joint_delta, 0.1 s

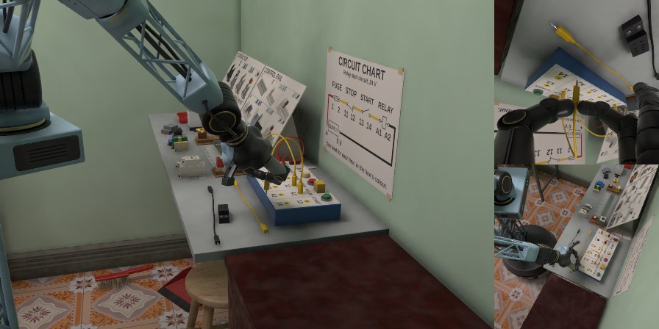R joints 102 54 59 129 -34 7 -134, 528 -343 115, 63 19 -75, -28 96 1, 3, tips 0 -15 159, 30 100 175, 0 11 161, -30 99 175. Torso joints 567. Camera -226 -1225 565, 58 74 -34, 79 -62 0

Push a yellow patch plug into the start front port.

R517561520466474519465497t500515490i500500500m500477484r500500500
